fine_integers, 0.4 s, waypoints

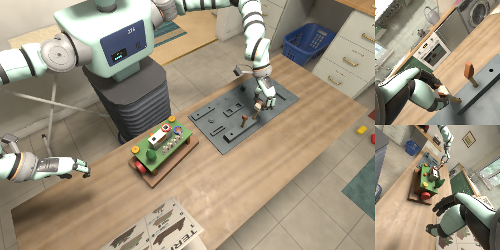R 429 -392 189, 0 0 -100, 53 85 0, 29, tips 12 18 104, 20 60 105, 5 60 105. L 618 228 125, 2 -3 -100, -99 13 -2, 21, tips 13 -21 104, 20 -55 105, 6 -55 105. Base. Camera 767 -285 699, -40 37 -84, 69 73 -1
42861,-39206,18919,-8612,-30177,-40,2930,1220,1823,10429,2032,6029,10546,500,5997,10530,61765,22778,12457,20661,-23542,604,2114,1311,-2129,10421,2003,-5507,10519,571,-5499,10509,0,0,0

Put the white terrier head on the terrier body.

42842,-39218,18928,-8613,-30176,-49,2930,1225,1796,10431,2032,6034,10544,499,6003,10527,61761,22834,14260,20660,-23543,606,614,1411,-3771,9973,1903,-4658,10320,463,-4695,10207,14,-1,0
